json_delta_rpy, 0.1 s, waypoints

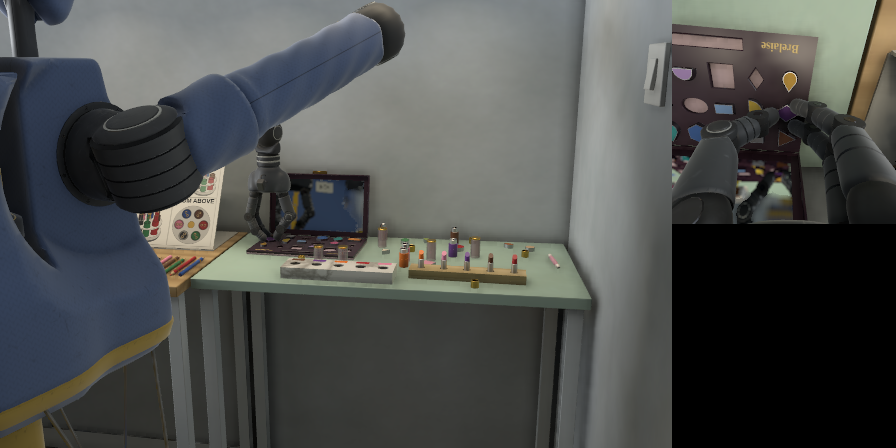R 742 53 33, 0 0 -100, -30 95 0, 12, tips 0 -18 177, 15 17 178, -15 17 178. Base. Camera -599 -966 459, 83 51 -24, 52 -86 -1

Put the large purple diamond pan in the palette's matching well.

{"arm": {"position": {"x": -0.1, "y": 0.5, "z": -0.1}, "rotation": {"roll": 0.0, "pitch": 0.0, "yaw": -0.8}, "grip": 0.01, "thumb": {"thumb_x": 0.0, "thumb_y": 8.7, "thumb_z": -0.2}, "index": {"index_x": 0.0, "index_y": -9.6, "index_z": -0.3}, "middle": {"middle_x": 0.0, "middle_y": -4.1, "middle_z": -0.7}}, "base": {"forward": 0.0, "left": 0.1, "turn_left": 0.1}}
